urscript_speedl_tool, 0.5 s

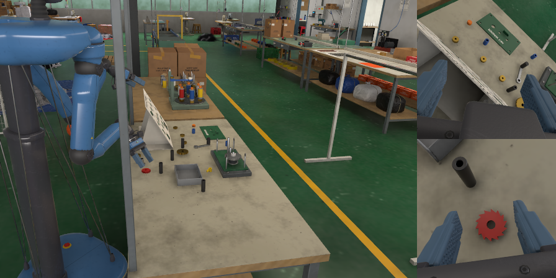R -293 769 1585, 56 78 -28, -44 0 -90, 64. L -395 463 1986, 70 54 47, 67 -25 -70, 94. Base. Camera 1621, 1 37 93, 100 -3 0

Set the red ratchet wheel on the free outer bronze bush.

speedl(in_tool([-0.037, 0.002, 0.046, 0.00, 0.00, 0.00]), a=5) # right
rq_move(97) # right
speedl(in_tool([0.000, 0.000, 0.000, 0.00, 0.00, 0.00]), a=5) # left
rq_move(0) # left
set_base([0.000, 0.000, 0.000])
